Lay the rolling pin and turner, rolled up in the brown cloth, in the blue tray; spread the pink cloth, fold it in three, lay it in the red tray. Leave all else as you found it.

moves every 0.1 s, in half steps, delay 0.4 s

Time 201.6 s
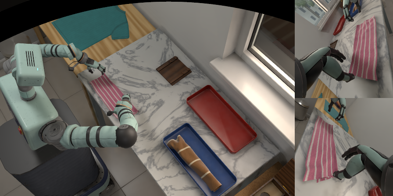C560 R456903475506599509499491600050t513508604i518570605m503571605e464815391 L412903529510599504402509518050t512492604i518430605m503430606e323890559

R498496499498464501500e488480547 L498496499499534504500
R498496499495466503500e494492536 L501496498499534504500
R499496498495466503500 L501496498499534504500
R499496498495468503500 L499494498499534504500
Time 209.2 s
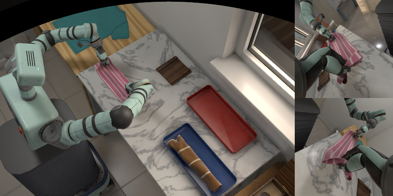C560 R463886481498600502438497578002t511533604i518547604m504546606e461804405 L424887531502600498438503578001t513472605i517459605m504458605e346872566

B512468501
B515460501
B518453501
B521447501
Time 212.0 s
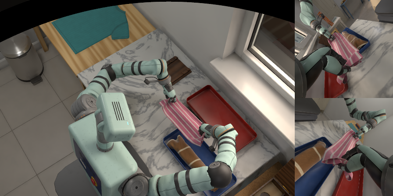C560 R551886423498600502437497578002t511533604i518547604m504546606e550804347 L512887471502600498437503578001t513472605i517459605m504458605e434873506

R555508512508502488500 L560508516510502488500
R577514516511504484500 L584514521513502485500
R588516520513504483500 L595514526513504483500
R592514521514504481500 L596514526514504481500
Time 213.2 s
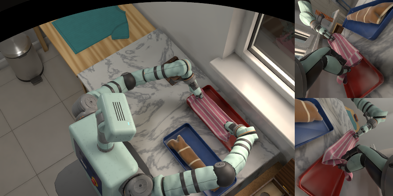C560 R586896432520596518441497580002t511533604i518547604m504546606e556821353 L550896483523597512443503582001t513472605i517459605m504458605e459874492

R508548507 L508548509
R503538503 L503536503
R498526499 L498526499
R497512497 L496512499
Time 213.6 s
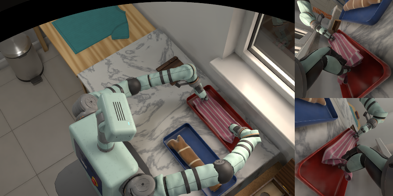C560 R593910436521596519441497581002t511533604i518547604m504546606e557835361 L557910486525596514442503582001t513472605i517459605m504458605e464876486

hold
hold
hold
hold
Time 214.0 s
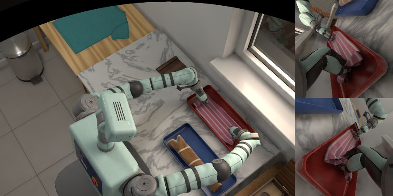C560 R595919437522596519441497581002t511533604i518547604m504546606e556844364 L559919488525596515443503582001t513472605i517459605m504458605e466877483

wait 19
Rt503518492 L496500501m500506497
R499498496t502509496i500497499m500498498 L495500503t501486495i500505498m499499499
Rt501494500i500508501m500510500 L494498505t500502499i501489501m499488500
R501500496t501483501i500516501m500517500 L494498505t500513499i500482500m499479500
R501498496t501480501i500517501m500516500 L495500503t500517500i500480500
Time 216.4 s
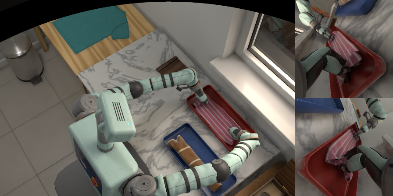C560 R595919437522596519441497581002t512533604i518547604m504546606e556844364 L559919488525596515443502582001t513472605i517459605m504458605e466877483

R497496495t500486500i500515500 L496498501t500513500i499479498m500488500
R497496495i500511500 L493498502i500484498
R499496496 Li500488498
R499498496 L496496501i500498500
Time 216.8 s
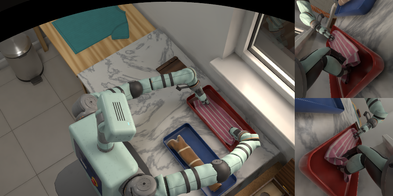C560 R596919436522596519441498581021t513523605i518556605m503558606e556844364 L558919488525596515442502582019t513477604i518448605m503443605e466877483

R499496496 L495494503i500504501
R498490493i500499500 L493488502i500506502
R496478493i500498500 L491478502t500499500i500505501
R494450492i500496500 L488452499
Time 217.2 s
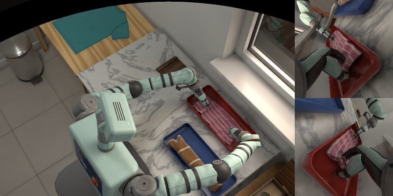C560 R596919435522596519441498581041t513514604i518569605m503565605e556844363 L558920489525596515442502582042t513486604i517429603m503436605e465878484

R487424488i500496500 L483426495
R472416475499500502500 L465418485498500501500
R457422460496500505500i500498500e497422455 L447422474494500505500
R443440446493500508500 L431440467493502508500
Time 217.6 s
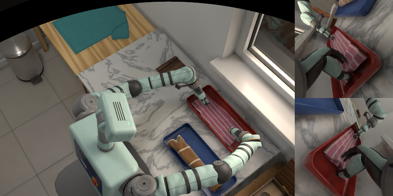C560 R596916434522596519441498581041t513513604i518569605m503565605e557842362 L557916490525596515442502582039t513486604i517435605m503435605e464878485

R433456437493500510500 L418458461493502510500
R430466433492500512500 L412466457490502512500
R432468434492500512500 L414468458490502512500e453504526
R440472443492500512500 L425474463492502512500
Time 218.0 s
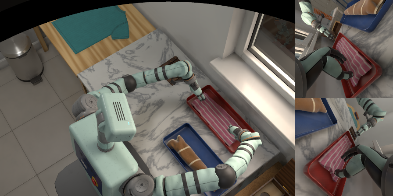C560 R590900428521596517442498581039t513513604i518565605m503565605e557826353 L548900486524596514442503582038t513486604i517435605m503435605e458876491

R451476454493500510500e489484459 L440480470493502510500
R471486473 L465488483
hold
L498498499
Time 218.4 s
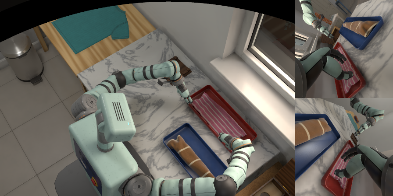C560 R575893413514598513442497582039t513513604i518565605m503565605e554813338 L530893477517598509443503582038t513486604i517435605m503435605e446877498

hold
hold
hold
hold
